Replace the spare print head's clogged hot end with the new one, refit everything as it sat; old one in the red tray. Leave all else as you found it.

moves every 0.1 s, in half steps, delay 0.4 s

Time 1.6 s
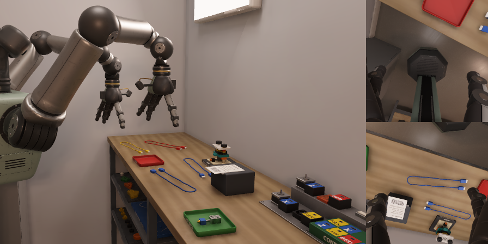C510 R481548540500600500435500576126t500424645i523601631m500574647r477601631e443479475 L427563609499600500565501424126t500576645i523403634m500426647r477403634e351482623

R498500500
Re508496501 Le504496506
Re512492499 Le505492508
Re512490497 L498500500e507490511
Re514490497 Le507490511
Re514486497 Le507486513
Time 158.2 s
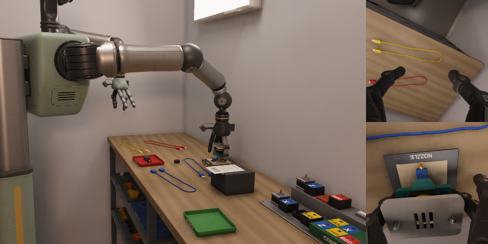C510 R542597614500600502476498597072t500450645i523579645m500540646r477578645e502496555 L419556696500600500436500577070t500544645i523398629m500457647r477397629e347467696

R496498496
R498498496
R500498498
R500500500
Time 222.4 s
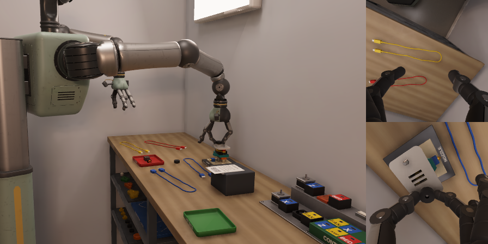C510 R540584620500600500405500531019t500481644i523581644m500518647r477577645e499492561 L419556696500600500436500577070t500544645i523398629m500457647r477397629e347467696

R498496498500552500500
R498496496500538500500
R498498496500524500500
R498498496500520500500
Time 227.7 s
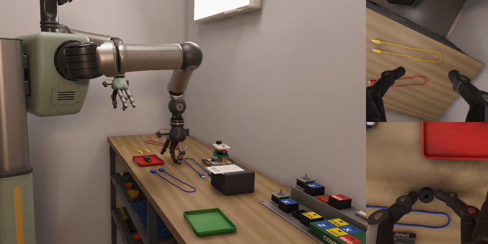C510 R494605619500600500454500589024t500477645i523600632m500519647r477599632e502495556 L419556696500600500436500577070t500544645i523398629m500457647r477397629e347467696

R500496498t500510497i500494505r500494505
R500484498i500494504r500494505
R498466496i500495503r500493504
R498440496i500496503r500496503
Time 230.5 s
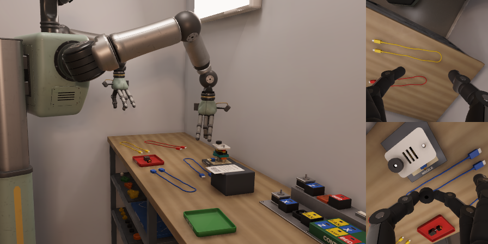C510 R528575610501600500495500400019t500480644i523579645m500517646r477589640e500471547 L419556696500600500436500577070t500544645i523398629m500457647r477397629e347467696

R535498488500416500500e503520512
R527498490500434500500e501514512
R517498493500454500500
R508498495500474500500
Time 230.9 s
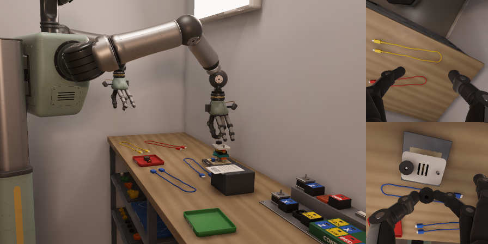C510 R538575607501600500564500423019t500480644i523579645m500517646r477589640e501474547 L419556696500600500436500577070t500544645i523398629m500457647r477397629e347467696

hold
hold
hold
hold
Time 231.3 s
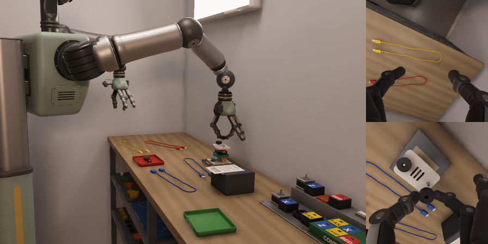C510 R544575606500600500591500458019t500480644i523579645m500517646r477589640e501475548 L419556696500600500436500577070t500544645i523398629m500457647r477397629e347467696

R500508498500506500500
R500518498500510500500
R500522500500512500500
R500518500500514500500
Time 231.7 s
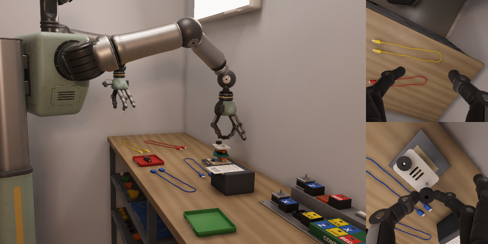C510 R544575606500600500591500459019t500480644i523579645m500517646r477589640e501475548 L419556696500600500436500577070t500544645i523398629m500457647r477397629e347467696

R498510498
hold
hold
hold
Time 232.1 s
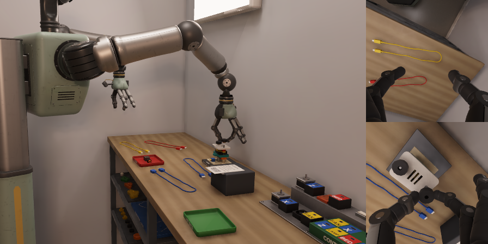C510 R544579606500600500587500451019t500480644i523579645m500517646r477589640e501478550 L419556696500600500436500577070t500544645i523398629m500457647r477397629e347467696

hold
R498500498
R498504498
R498506498
R500506498
R498506498
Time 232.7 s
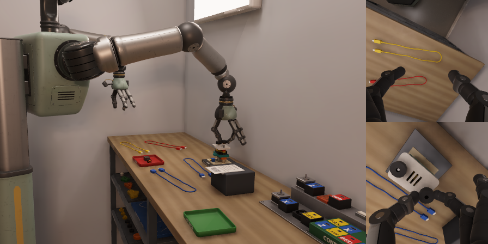C510 R544580606500600500587500451019t500480644i523579645m500517646r477589640e502479549 L419556696500600500436500577070t500544645i523398629m500457647r477397629e347467696

R498506498
R498508498
R498508498
R498506498
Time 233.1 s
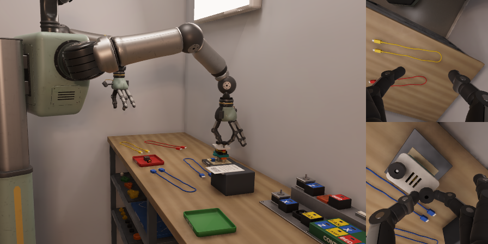C510 R544581606500600500587500451019t500480644i523579645m500517646r477589640e502480550 L419556696500600500436500577070t500544645i523398629m500457647r477397629e347467696

R498498498
hold
hold
hold
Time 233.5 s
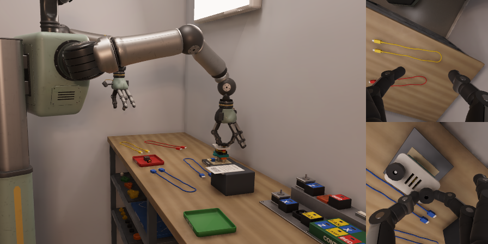C510 R544583606500600500587500451019t500480644i523579645m500516646r477589640e502480550 L419556696500600500436500577070t500544645i523398629m500457647r477397629e347467696

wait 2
R500498498502546500500
R500498498502590500500
R500500496500608500500
R500500496500606500500
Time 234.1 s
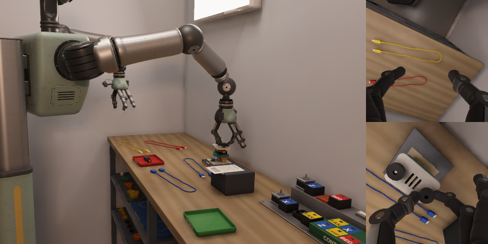C510 R544583606500600500587500451019t500480644i523579645m500516646r477589640e502480550 L419556696500600500436500577070t500544645i523398629m500457647r477397629e347467696

R500498498500606500500
R500498496500610500500
R498500496500608500500
R498500496500606500500e502516502
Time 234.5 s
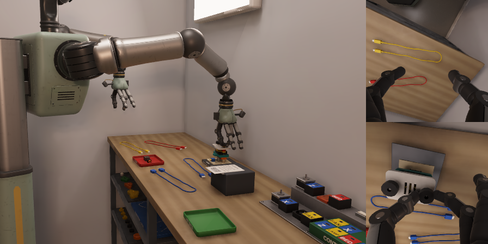C510 R544583606500600500533500406019t500480644i523579645m500516646r477589640e503485548 L419556696500600500436500577070t500544645i523398629m500457647r477397629e347467696

R498498496500610502500e500510506
R498498496500610502500e497500508
R498500498500608500500
R498498498500608500500e500504504
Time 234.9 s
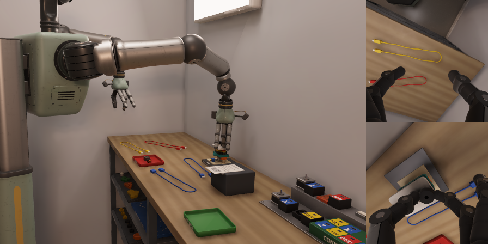C510 R544583605500600500456500410019t500480644i523579645m500517646r477589640e505489546 L419556696500600500436500577070t500544645i523398629m500457647r477397629e347467696

R498500496500610500500e497498508
R498500498500606500500e497498508
R498498498500608500500e497500508
R498500498500606500500e500506506
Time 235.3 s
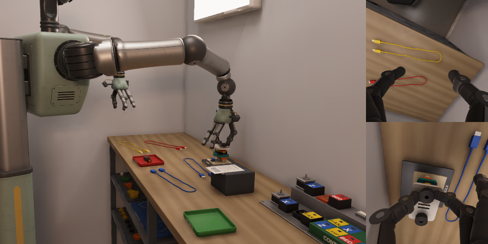C510 R544583605500600500404500471019t500480644i523579645m500517646r477589640e505490546 L419556696500600500436500577070t500544645i523398629m500457647r477397629e347467696

R498500498500606500500e497502510
R498500498500608500500e497502510
R498498498500606500500e497502510
R498500498502608502500e497500512
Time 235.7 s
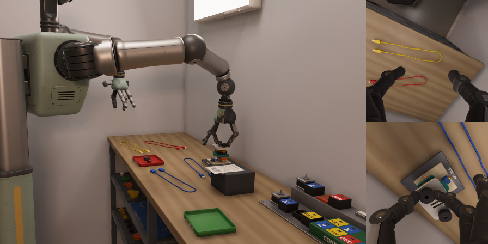C510 R544583606500600500412500548019t500480644i523579645m500517646r477589640e505489546 L419556696500600500436500577070t500544645i523398629m500457647r477397629e347467696

R498500500502608502500
R498498500500608500500t500507497m500489496e499510508
R498500500500608500500t500503499m500496499e497502514
R498500500500600500500t500499500m500501500e497500512
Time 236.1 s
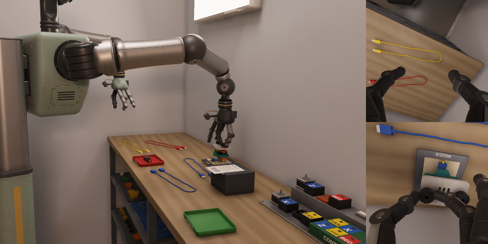C510 R544583606500600500473500596019t500480644i523579645m500517646r477589640e504488546 L419556696500600500436500577070t500544645i523398629m500457647r477397629e347467696

R498498498500564500500
R498500498500524500500t500499500m500501500
Rm500501500
Rt500497500m500503500
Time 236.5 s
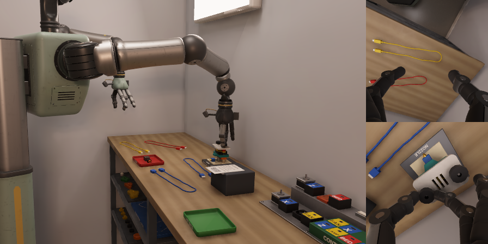C510 R544583606500600500548500588021t500479645i523579645m500518646r477589640e504489547 L419556696500600500436500577070t500544645i523398629m500457647r477397629e347467696

Rt500496500
Rt500497500
Rt500499500i500511494m500502500r500506496
Ri500514492m500502500
Ri500514492r500511492
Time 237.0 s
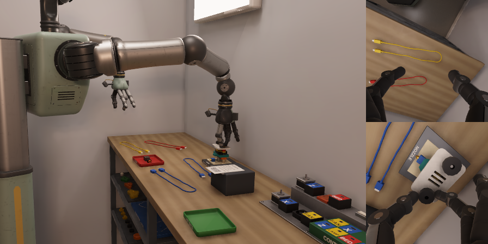C510 R544583606500600500557500582028t500476645i523579645m500521646r477589640e504489547 L419556696500600500436500577070t500544645i523398629m500457647r477397629e347467696

Ri500512492
Ri500509493r500508494
Ri500506495
R496498498500476500500
R496498498500434500500i500504496r500501499
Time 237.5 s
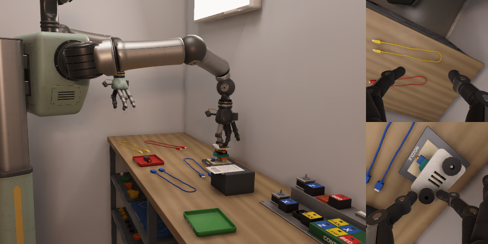C510 R544583606500600500557500582030t500475645i523593637m500523646r477596635e504489547 L419556696500600500436500577070t500544645i523398629m500457647r477397629e347467696

R498498498500406500500e493480514
R498498498500394500500i500504496
R498496498500392498500i500502498r500502498
R498498496500392498500i500505496
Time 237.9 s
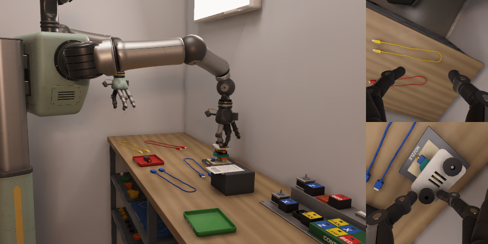C510 R544583606500600500545500589030t500475645i523599633m500523646r477601631e504488547 L419556696500600500436500577070t500544645i523398629m500457647r477397629e347467696

R498498496500392500500e497500510
R500500498500392500500i500503497
R500500498500396500500i500503497e500510506
R498498498500394500500i500503497
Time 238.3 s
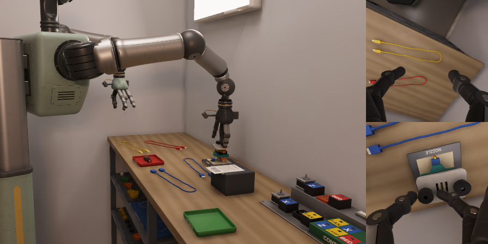C510 R544583606501600500469500595030t500475645i523598634m500523646r477601631e503483548 L419556696500600500436500577070t500544645i523398629m500457647r477397629e347467696

R498498496500392500500i500503498e498502506
R498498498500392498500e500506506
R498498498500392498500i500503497
R498498498500392500500e497502508
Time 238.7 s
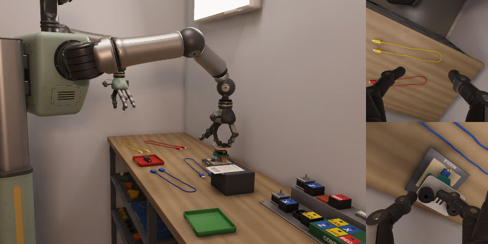C510 R544583606500600500411500545030t500475645i523599633m500523646r477601631e503484548 L419556696500600500436500577070t500544645i523398629m500457647r477397629e347467696

R498498498500392500500e500510506
R498498498500392500500
R498498498500392498500e500504506
R498498498500394498500e500508506
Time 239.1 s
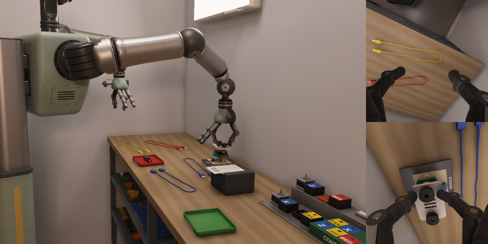C510 R544583606500600500406500467030t500475645i523602630m500523646r477601631e503483548 L419556696500600500436500577070t500544645i523398629m500457647r477397629e347467696

R498500496500394500500e500508504
R498498498500394500500e497502508
R498498498500394500500e500506504
R498498498500394500500
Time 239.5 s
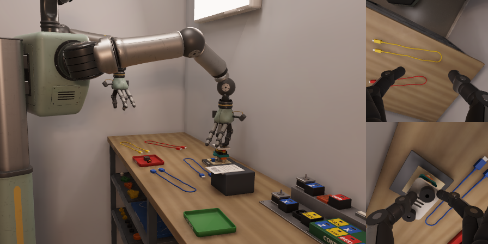C510 R544583606500600500459500409030t500475645i523603629m500523646r477601631e503484548 L419556696500600500436500577070t500544645i523398629m500457647r477397629e347467696

R498500496500394500500t500503500m500497500r500502498e497500508
R498498498500392498500t500505500m500495500
R498498498500414500500
R498496498500458500500t500502500m500499500
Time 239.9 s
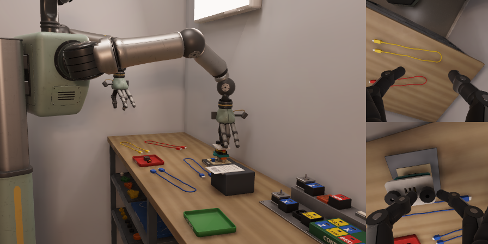C510 R544583606500600500536500407030t500475645i523603629m500523646r477601631e503483548 L419556696500600500436500577070t500544645i523398629m500457647r477397629e347467696

Rt500503499i500499501m500495498r500501499
Rt500506498i500495505m500489496r500499501
Rt500510497i500494505m500484494r500496504
R498498498502524500500t500509497i500494505r500493505
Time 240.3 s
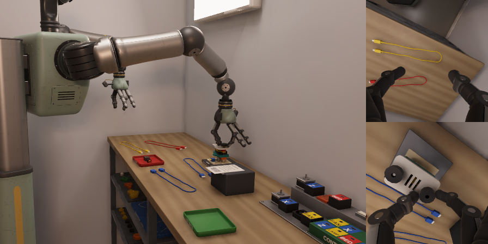C510 R544583606500600500586500449023t500479645i523603629m500520647r477600631e502481549 L419556696500600500436500577070t500544645i523398629m500457647r477397629e347467696

R498498498502566500500t500509497i500494505m500485495r500493505
R498498498500596500500t500509497i500494505r500493505
R498498500500606500500i500493505r500493504
R498498500500608500500r500493504
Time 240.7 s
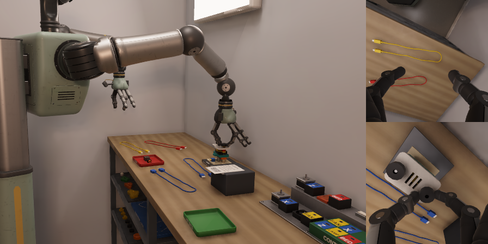C510 R544583606500600500586500449019t500481644i523598633m500518646r477597634e503482548 L419556696500600500436500577070t500544645i523398629m500457647r477397629e347467696

R498498498500608502500r500494504
R498498498500606502500i500496502r500493504
R498498498500606500500e500510506
R498498498500606500500i500495503r500498501e497500510
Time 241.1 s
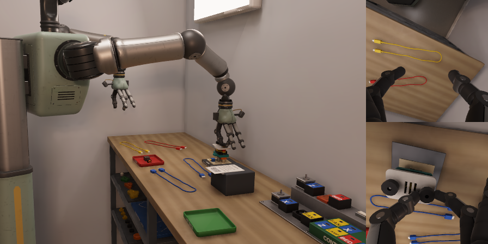C510 R544583606500600500533500405019t500481644i523591639m500517646r477588640e504487547 L419556696500600500436500577070t500544645i523398629m500457647r477397629e347467696

R498498498500608500500i500495503r500499500
R498498498500606500500e497500510
R498498498500608500500
R498498498500608500500i500499500r500497501e497500510
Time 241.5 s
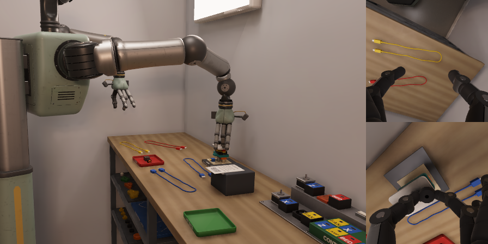C510 R544583606500600500455500411019t500481644i523586641m500517646r477581644e504489547 L419556696500600500436500577070t500544645i523398629m500457647r477397629e347467696

R498498498500606500500e497500508
R498498498500608500500e497500510
R498498498500606500500i500498501e497500510
R498498498502606500500
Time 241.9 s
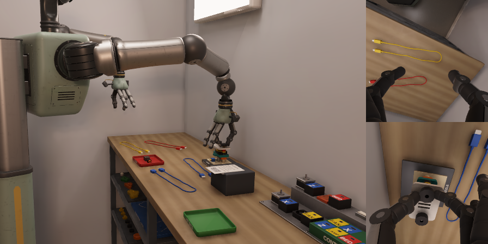C510 R544583606500600500405500470019t500481644i523582644m500517646r477580644e504489547 L419556696500600500436500577070t500544645i523398629m500457647r477397629e347467696

R498498498502608500500e500506504
R498498498500608502500
R498498498500606502500e497502512
R498498498500608500500e497498508
